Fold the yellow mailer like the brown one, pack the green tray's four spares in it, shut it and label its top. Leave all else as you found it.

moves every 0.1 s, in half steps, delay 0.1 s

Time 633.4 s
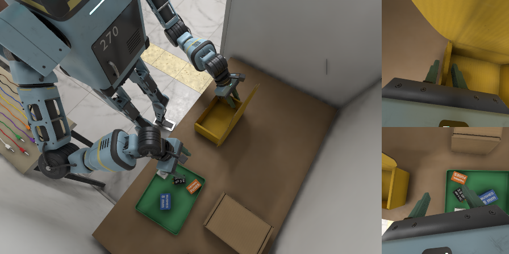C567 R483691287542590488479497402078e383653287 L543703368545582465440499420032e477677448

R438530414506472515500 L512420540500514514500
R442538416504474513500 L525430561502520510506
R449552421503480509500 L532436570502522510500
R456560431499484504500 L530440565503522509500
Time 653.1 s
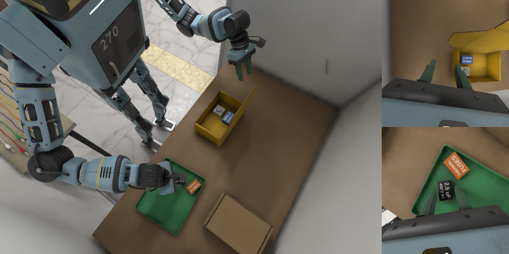C567 R478713282533594508521500402044e383654288 L550679384528587458426491433045e491670456

hold
hold
R500498500500500500497
R500500498500500500496
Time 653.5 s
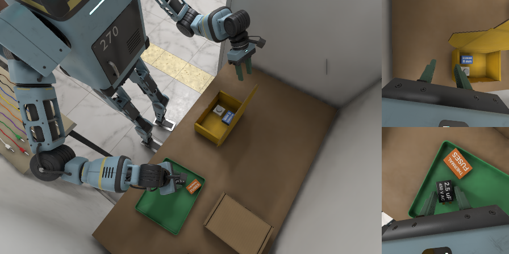C567 R478715283533594507521500402044e383655288 L550679384528587458426491433045e491670456

hold
R500500500500500500497
hold
R498500500500500500497
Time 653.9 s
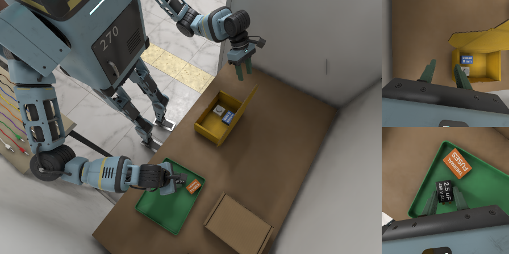C567 R478715283533594507521500402037e383655288 L550679384528587458426491433045e491670456

hold
R500500500500500500497
hold
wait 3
R500464500
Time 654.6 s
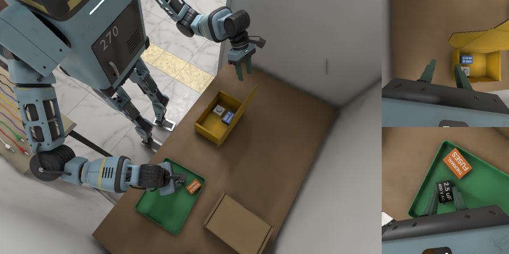C567 R477715283533594507521500402033e383655288 L550679384528587458426491433045e491670456

R503428505500502500500
R521414519497510495500
R538426542495518491500
R552442557494526489500
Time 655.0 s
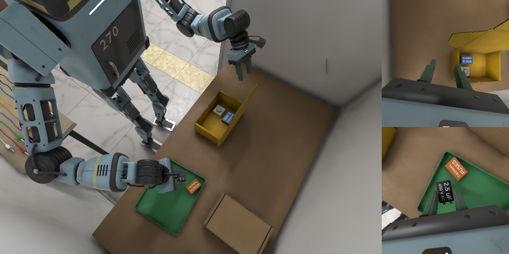C567 R480701285536593504516498401033e384652286 L550679384528587458426491433045e491670456

R557460563492532487500
R550476558494534485500
R537484546496534487500
R527492533500536488500
